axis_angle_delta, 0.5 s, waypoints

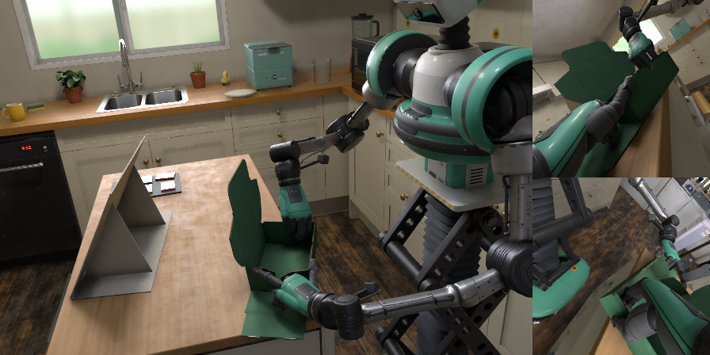R 343 -112 898, 2 -21 -98, -2 98 -21, 4, tips 18 35 123, 23 56 124, 5 51 123, -10 43 56, -22 42 51. L 431 100 851, 23 -54 -81, -38 72 -59, 0, tips 91 -88 55, 21 -44 63, 5 -40 64, -22 -145 97, -24 -37 54. Base. Camera 603 919 1516, -16 -91 -39, -98 20 -8

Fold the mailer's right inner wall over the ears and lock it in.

right position: -0.1 -0.1 -0.5; rotation: -0.42 0.56 0.71 0.6; gripper: 0.0; thumb: -0.3 2.9 -1.4; index: -0.2 -1.4 -0.6; middle: 0.0 -0.8 -0.5; ring: 0.0 -0.1 0.1; little: 0.0 0.0 0.0
left position: 0.2 -0.1 -0.3; rotation: 0.51 0.84 0.19 1.6; thumb: 2.5 3.3 -0.6; index: 0.0 0.0 0.0; middle: 0.0 -0.1 -0.1; ring: 1.2 0.5 0.6; little: 0.0 -0.1 0.1
base: 0.0 0.0 0.0
